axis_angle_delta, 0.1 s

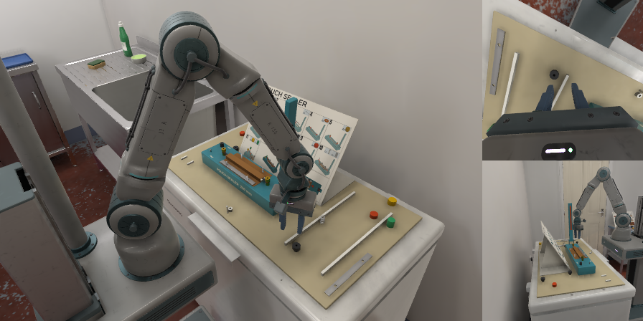R 393 -164 83, 0 0 -100, -50 87 0, 35. Base. Camera -73 -601 764, 48 66 -58, 78 -62 -6

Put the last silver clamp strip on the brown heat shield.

position: 1.3 -5.0 -0.7; rotation: 0.00 0.00 -1.00 9.0
base: 0.0 0.0 0.0
